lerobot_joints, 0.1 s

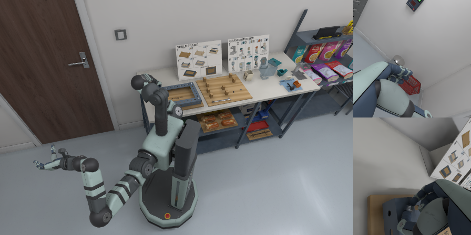R joints 137 -11 -53 122 -7 -18 67, 341 -502 884, 0 0 -100, -16 -99 0, 7, tips 15 25 90, 15 51 92, 6 38 58, -8 35 53. L joints 159 83 79 125 85 21 61, 463 396 1181, 93 -38 -5, -34 -88 34, 81, tips 13 10 103, 18 -89 104, 3 -89 105, -11 -90 102. Torso joints 600. Base. Camera -263 628 2081, 22 -60 -77, -92 -39 4
{"right_j1.pos": 137.4, "right_j2.pos": -11.3, "right_j3.pos": -53.4, "right_j4.pos": 122.2, "right_j5.pos": -6.6, "right_j6.pos": -17.5, "right_j7.pos": 67.5, "right_grip.pos": 8, "right_thumb_x.pos": 15.2, "right_thumb_y.pos": 24.8, "right_thumb_z.pos": 90.1, "right_index_x.pos": 15.0, "right_index_y.pos": 50.8, "right_index_z.pos": 91.9, "right_middle_x.pos": 5.7, "right_middle_y.pos": 37.6, "right_middle_z.pos": 58.2, "right_ring_x.pos": -8.4, "right_ring_y.pos": 34.6, "right_ring_z.pos": 52.9, "left_j1.pos": 158.5, "left_j2.pos": 82.7, "left_j3.pos": 79.3, "left_j4.pos": 124.8, "left_j5.pos": 84.7, "left_j6.pos": 20.7, "left_j7.pos": 60.9, "left_grip.pos": 100, "left_thumb_x.pos": 12.6, "left_thumb_y.pos": 10.3, "left_thumb_z.pos": 103.3, "left_index_x.pos": 17.7, "left_index_y.pos": -89.0, "left_index_z.pos": 104.3, "left_middle_x.pos": 3.4, "left_middle_y.pos": -89.5, "left_middle_z.pos": 105.3, "left_ring_x.pos": -10.6, "left_ring_y.pos": -90.1, "left_ring_z.pos": 102.1, "t1.pos": 599.7, "forward.pos": 0.0, "left.pos": 0.0, "turn_left.pos": 0.0}

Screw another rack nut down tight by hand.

{"right_j1.pos": 137.3, "right_j2.pos": -11.3, "right_j3.pos": -53.4, "right_j4.pos": 122.2, "right_j5.pos": -6.6, "right_j6.pos": -17.5, "right_j7.pos": 67.6, "right_grip.pos": 10, "right_thumb_x.pos": 9.3, "right_thumb_y.pos": 23.8, "right_thumb_z.pos": 90.1, "right_index_x.pos": 20.0, "right_index_y.pos": 51.8, "right_index_z.pos": 91.9, "right_middle_x.pos": 5.7, "right_middle_y.pos": 37.5, "right_middle_z.pos": 57.5, "right_ring_x.pos": -8.4, "right_ring_y.pos": 34.6, "right_ring_z.pos": 52.5, "left_j1.pos": 158.6, "left_j2.pos": 82.7, "left_j3.pos": 79.3, "left_j4.pos": 124.8, "left_j5.pos": 84.8, "left_j6.pos": 20.7, "left_j7.pos": 60.9, "left_grip.pos": 100, "left_thumb_x.pos": 12.6, "left_thumb_y.pos": 10.3, "left_thumb_z.pos": 103.3, "left_index_x.pos": 17.7, "left_index_y.pos": -89.0, "left_index_z.pos": 104.3, "left_middle_x.pos": 3.4, "left_middle_y.pos": -89.5, "left_middle_z.pos": 105.3, "left_ring_x.pos": -10.6, "left_ring_y.pos": -90.1, "left_ring_z.pos": 102.1, "t1.pos": 599.7, "forward.pos": 0.1, "left.pos": 0.2, "turn_left.pos": 0.0}
